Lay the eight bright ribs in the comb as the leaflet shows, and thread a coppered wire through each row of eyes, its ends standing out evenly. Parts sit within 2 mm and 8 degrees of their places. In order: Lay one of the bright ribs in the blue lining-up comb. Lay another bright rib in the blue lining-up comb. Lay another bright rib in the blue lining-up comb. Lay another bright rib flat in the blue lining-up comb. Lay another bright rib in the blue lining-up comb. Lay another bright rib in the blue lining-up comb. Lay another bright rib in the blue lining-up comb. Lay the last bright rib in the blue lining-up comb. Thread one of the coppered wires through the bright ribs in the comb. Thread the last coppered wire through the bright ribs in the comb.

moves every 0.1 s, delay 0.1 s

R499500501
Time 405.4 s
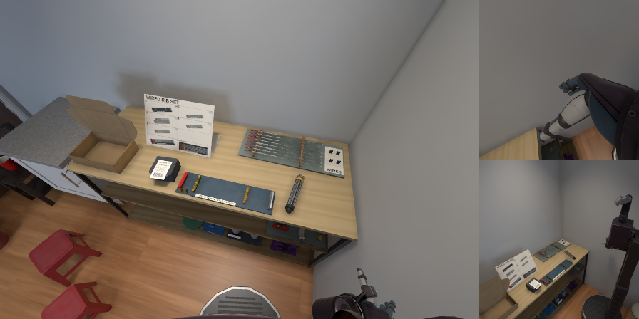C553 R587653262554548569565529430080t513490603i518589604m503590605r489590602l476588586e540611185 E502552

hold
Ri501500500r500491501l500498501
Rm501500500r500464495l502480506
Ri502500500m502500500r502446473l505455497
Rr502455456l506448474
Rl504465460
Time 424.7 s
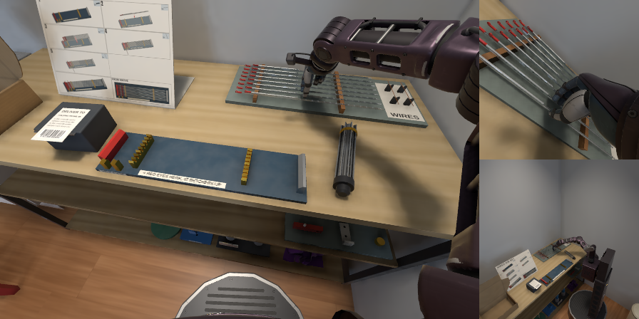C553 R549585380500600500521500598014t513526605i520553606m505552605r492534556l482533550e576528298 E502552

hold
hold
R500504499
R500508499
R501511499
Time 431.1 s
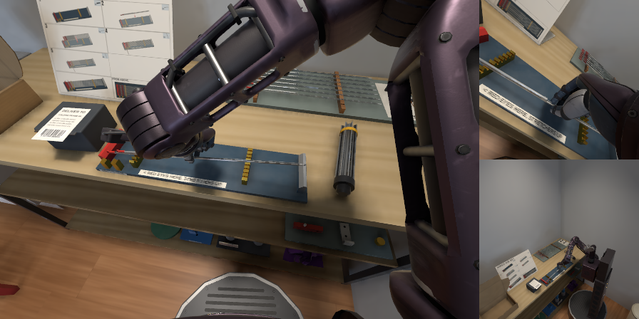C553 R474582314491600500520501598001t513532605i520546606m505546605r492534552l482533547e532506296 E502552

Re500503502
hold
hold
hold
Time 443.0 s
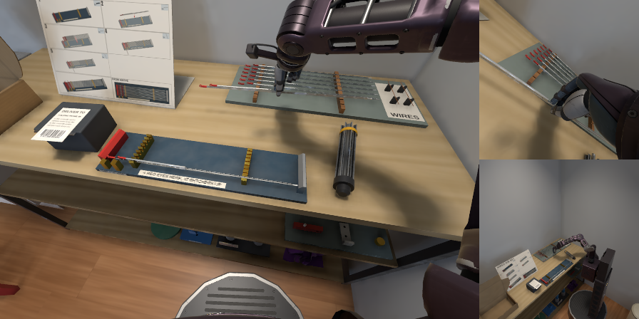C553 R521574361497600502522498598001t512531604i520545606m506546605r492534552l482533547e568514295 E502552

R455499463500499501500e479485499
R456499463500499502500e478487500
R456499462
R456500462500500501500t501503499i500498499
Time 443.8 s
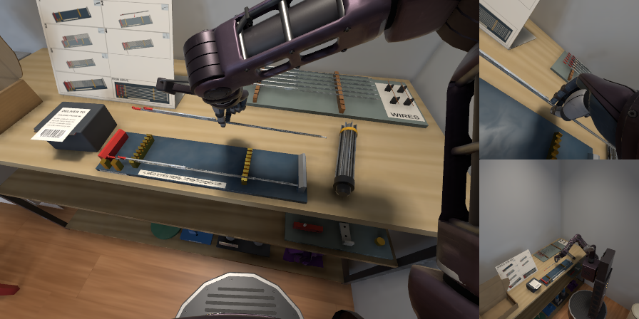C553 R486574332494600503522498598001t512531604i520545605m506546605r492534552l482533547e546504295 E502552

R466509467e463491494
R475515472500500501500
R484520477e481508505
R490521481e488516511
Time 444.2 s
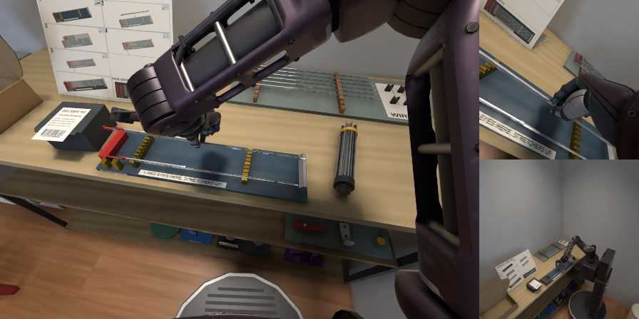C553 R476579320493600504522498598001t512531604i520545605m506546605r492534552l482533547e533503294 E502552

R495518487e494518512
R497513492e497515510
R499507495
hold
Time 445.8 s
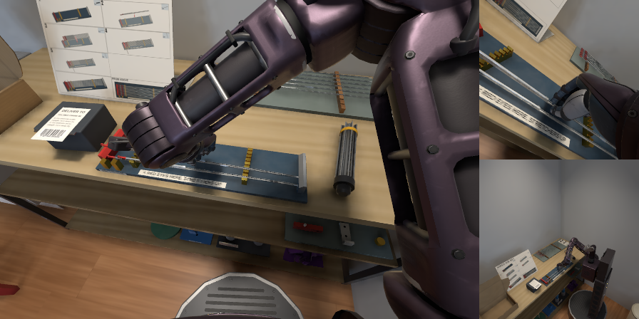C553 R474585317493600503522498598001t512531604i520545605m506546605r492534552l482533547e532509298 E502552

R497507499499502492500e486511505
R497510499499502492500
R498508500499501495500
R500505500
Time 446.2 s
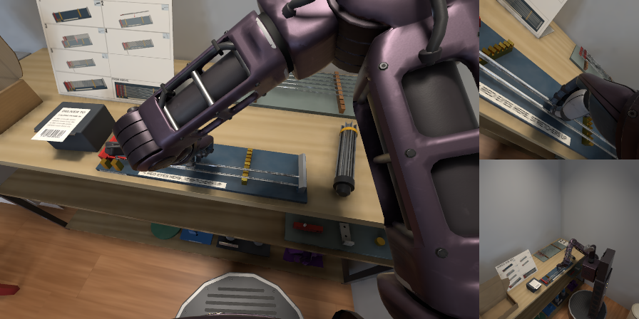C553 R474588316501600502523497597001t512531604i520545605m506546605r492534552l482533547e527513300 E502552

hold
hold
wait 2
Rt501502500i500499500m500499500
Rt500499500i500499500m500499500
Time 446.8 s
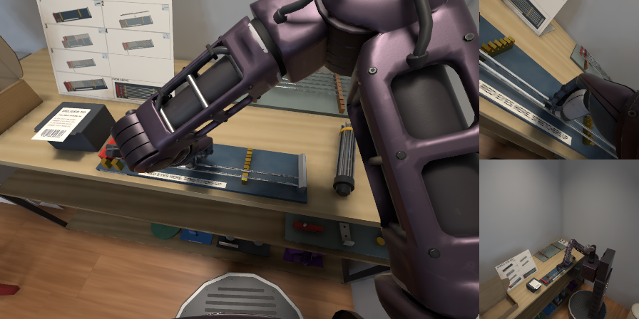C553 R474588317502600502523498597001t513531604i520545605m506546605r492534552l482533547e527513300 E502552

Rt500498500i500502500m500502500
Rt500495500i500504500m500504500
Rt500493500i500508500m500508500r500500501l500500501
Rt500493501m500506500r500500502
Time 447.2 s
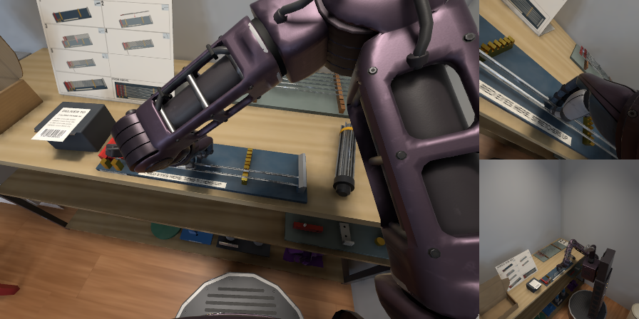C553 R474588317502600502524498597005t513530604i520547606m506548606r492534552l482533547e527513300 E502552

Rt500492501i500504500
Rt500492501r500500502l500500501
hold
Rt500496501m500499500l501500501
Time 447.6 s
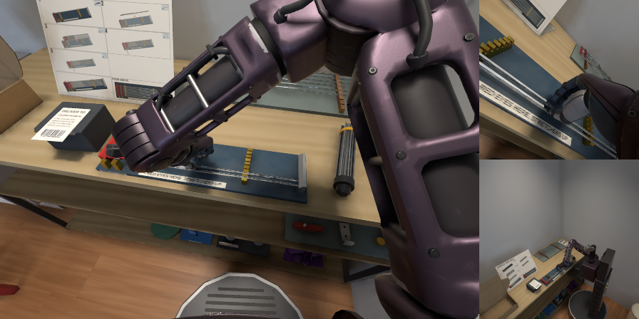C553 R474589317502600502524498597016t513524604i520553606m506553606r492534554l482533549e527513300 E502552

R500496499t500501501l501500501
R500490499t500504500
R500483503
R501478508e508487493
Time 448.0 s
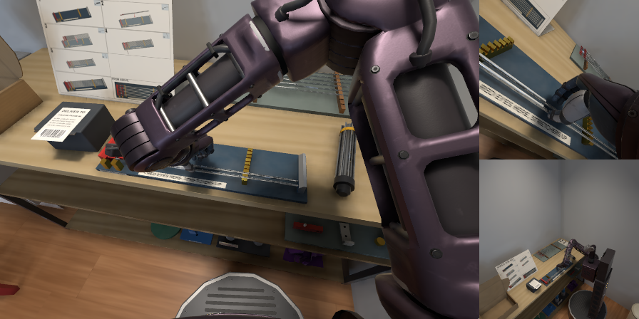C553 R474586317502600502524498597016t513524605i520553606m506552606r492534555l482533550e528511299 E502552

R506476515501500501500t500502500e514486493
R515477523504500502500e521482491
R527482530508500505500t500501500e527477486
R537488534511500507500e534479485
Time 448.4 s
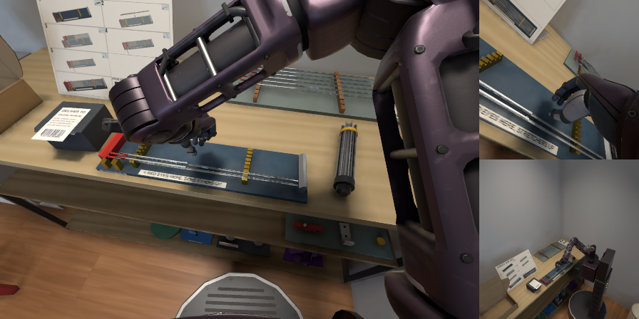C553 R478577324500600505524495597014t513526605i520553606m506552606r492534555l482533550e536504295 E502552

R543491536513500508500e544492492
R545493539513499509500e553507500
R545494539513499509500
R545494539514500509500
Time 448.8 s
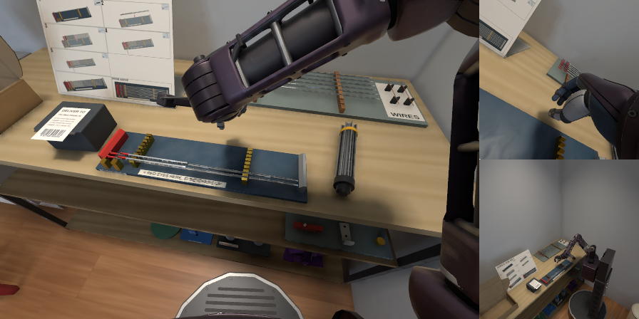C553 R495574340488597522524481595014t513526605i520553606m506552606r492534555l482533550e555504293 E502552

R544494538512500507500
R543496538508500505500
R544498540503500502500e541525496
R543501540497500498500e531525499
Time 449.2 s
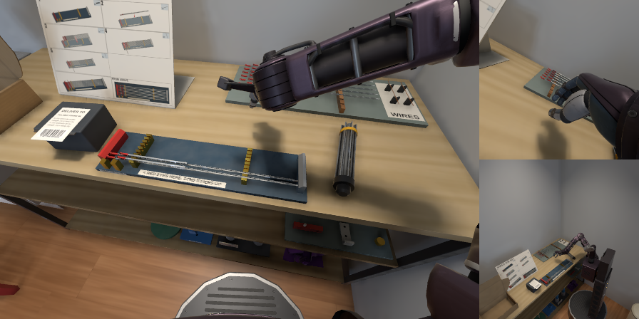C553 R512572356480592535526471592014t513526605i520553606m506552606r492534555l482533550e573512292 E502552

R543503541492500495500e520523502
R542505542489500493500e507516505
R541506542488500492500e496512508
R541505542487499491500e491518514
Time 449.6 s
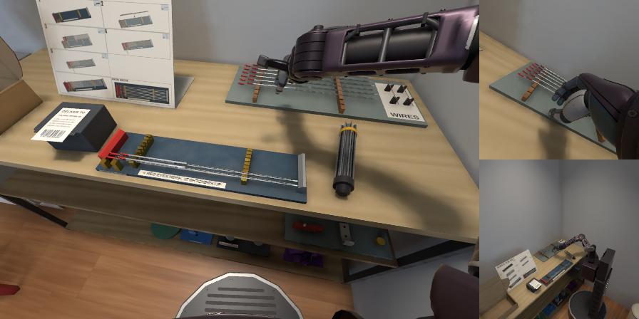C553 R530574372486596523524480595014t513526605i520553606m506552606r492534555l482533550e577520293 E502552

R540506541487499491500
R540507539487500492500
R531510532490500493500
R520515521493500495500
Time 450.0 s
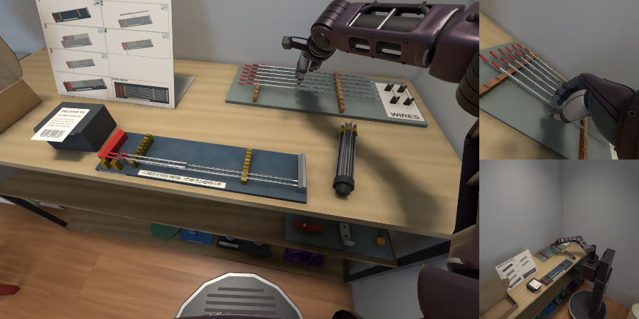C553 R548577388497600505522496597014t513526605i520553606m506552606r492534555l482533550e569529301 E502552

R510517511496500497500
R503515504
R500510501
R499505499
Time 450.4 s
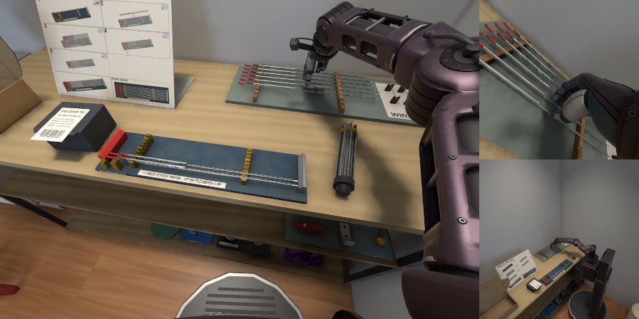C553 R552583392500600500522500598014t513526605i520553606m506552606r492534555l482533550e566535304 E502552

R499501499
hold
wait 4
R498499499
hold
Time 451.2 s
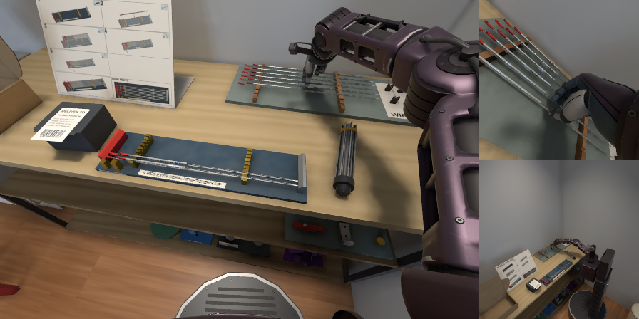C553 R552584392500600500522500598014t513526605i520553606m506552606r492534555l482533550e566535304 E502552

hold
hold
R498504499
R497509498
R497512498
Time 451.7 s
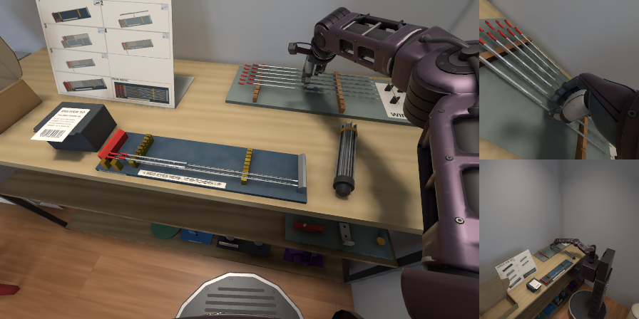C553 R552585392500600500522500598014t513526605i520553606m506552606r492534555l482533550e566535304 E502552

R498511499
R499509500
R499506500
R499503499
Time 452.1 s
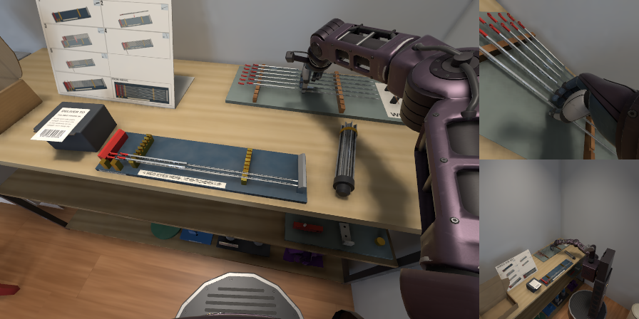C553 R551590392500600500522500598014t513526605i520553606m506552606r492534555l482533550e566537305 E502552

hold
Rm499501500
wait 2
Rm500502500
Rt500506500i500494500m500496501
hold
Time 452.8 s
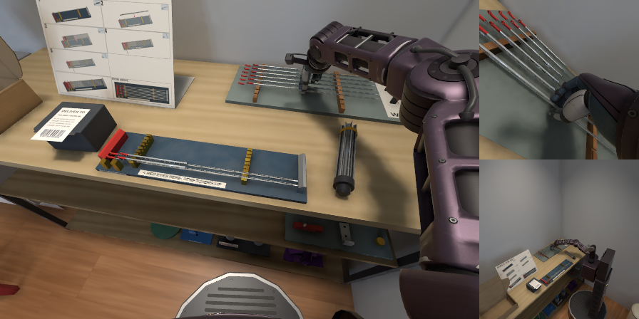C553 R551590392500600500522500598013t513526605i520553606m505551605r492534555l482533550e566538305 E502552

Rt500506500i499494500
Rt500506499i499493499m500494499
Rt500506499m500494499
Rt500504499i500498499m500498499
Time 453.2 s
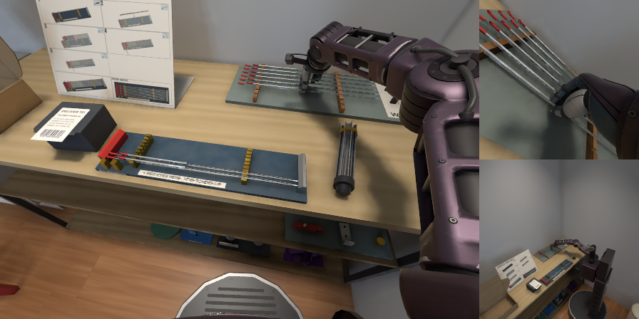C553 R551590392500600500522500598001t513532605i520546606m505546606r492534555l482533550e566538305 E502552

Rr500500499l500500499
Rr500500498l500500498
Ri499498499
hold
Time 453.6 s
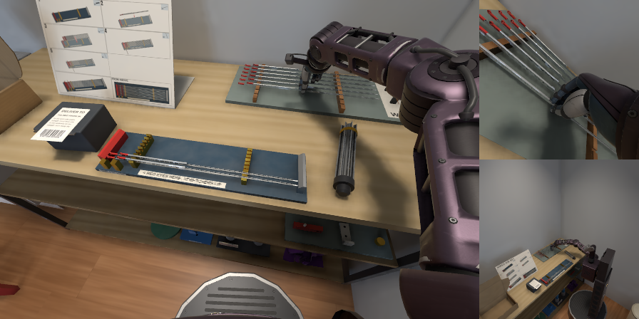C553 R551590392500600500522500598001t513533605i520546605m505547606r492534553l482533548e566538305 E502552

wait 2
R499498499
R499492499
R499485499
R499476499
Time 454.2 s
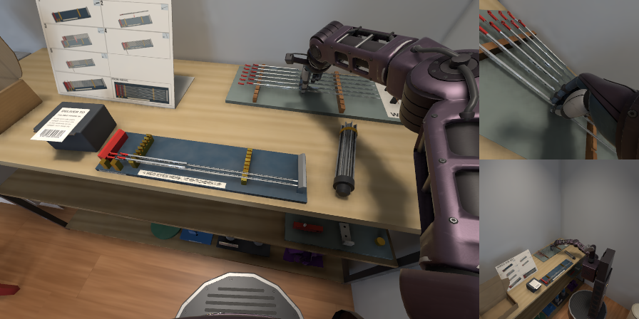C553 R551589392500600500522500598001t513533605i520546605m505547606r492534553l482533548e566536304 E502552

R499471499e496485498
R499471499
R499475499
R499481499
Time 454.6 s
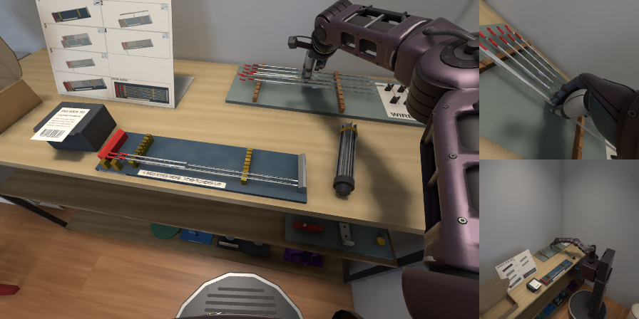C553 R551578392500600500522500598001t513533605i520546605m505547606r492534553l482533548e565531304 E502552

R500487500
R499493500
R499497499
hold
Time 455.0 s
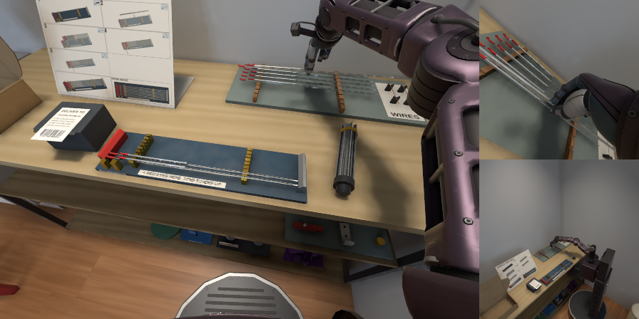C553 R551574392500600500522500598001t513533605i520546605m505547606r492534553l482533548e564530304 E502552

hold
hold
R492499493
R484499486
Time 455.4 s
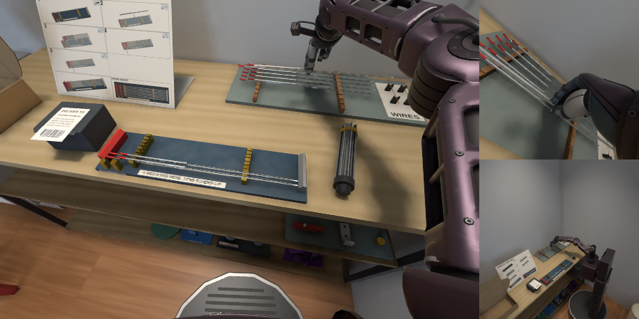C553 R551574392500600500522500598001t513533605i520546605m505547606r492534553l482533548e565530303 E502552

R476499478
R470499472
R462499467500500501500e505480490
R458499463e500479491
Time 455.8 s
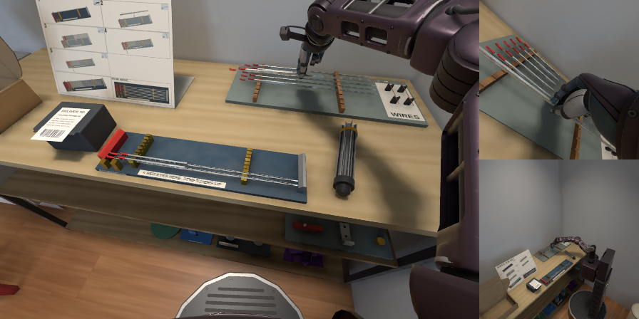C553 R541574383501600501522499598001t513533605i520546605m505547606r492534553l482533548e568523299 E502552

R456499461e496481493
R456499461e493483495
R456499461e489484497
R455499461499499501500e485485498
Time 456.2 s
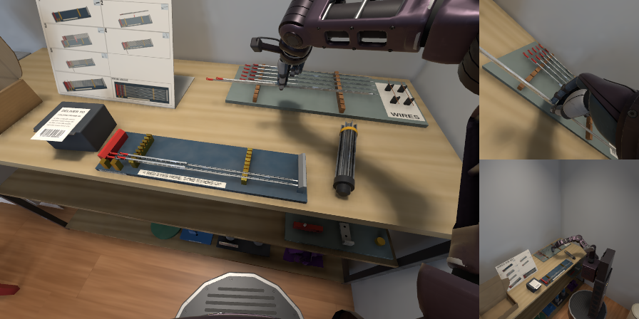C553 R524574368500600501522499598001t513533605i520546605m505547606r492534553l482533548e566516297 E502552

R455499461e482486498
R455499461e478486499
R456500460e475487500
R455500460e472488500
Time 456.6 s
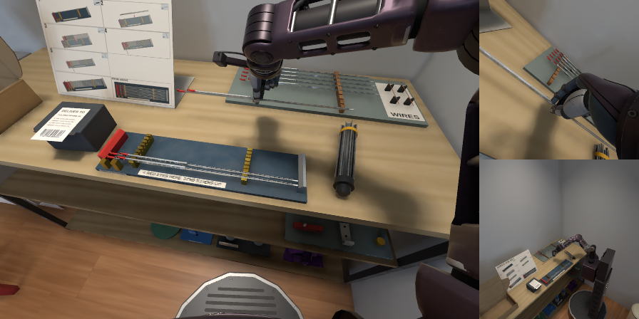C553 R506574353499600501521500598001t513533605i520546605m505547606r492534553l482533548e558510297 E502552

R456500461e470489499
R456499462499500501500e467490499
R456500461e462486494
R458502462e459483490
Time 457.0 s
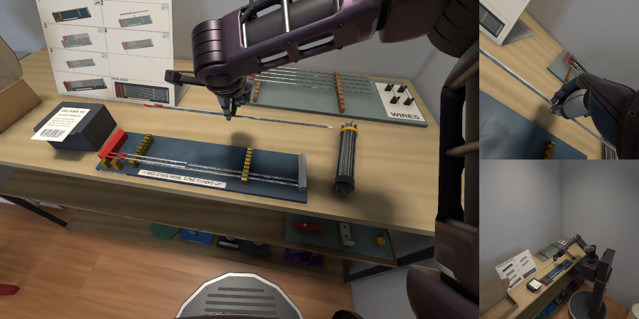C553 R489574337498600500521500598001t513533605i520546605m505547606r492534553l482533548e544505296 E502552

R466509465500499500500e463489492
R474514470e474502501
R483519476e485514509
R489521481e491520513
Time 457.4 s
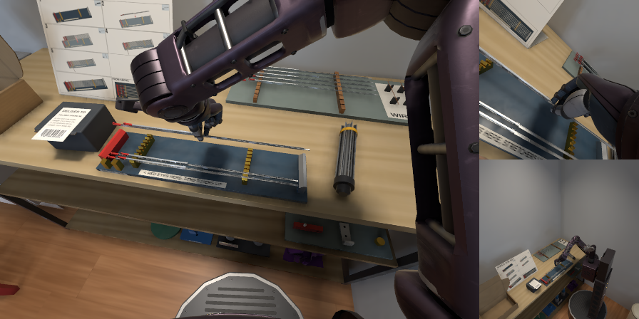C553 R476578324498600500521500598001t513533605i520546605m505547606r492534553l482533548e533505295 E502552

R494519486e495518512
R497513491e497514509
R499507495
hold
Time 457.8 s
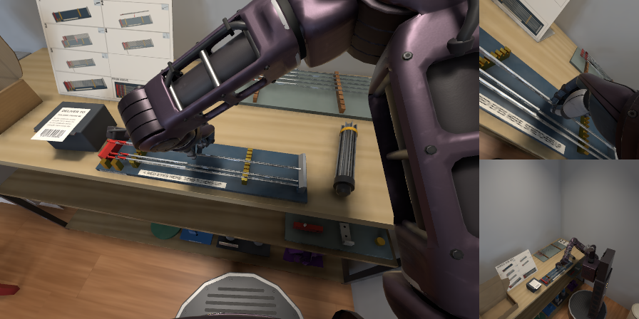C553 R474584319498600500521500598001t513533605i520546605m505547606r492534553l482533548e531510299 E502552

hold
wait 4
R500500501
hold
hold
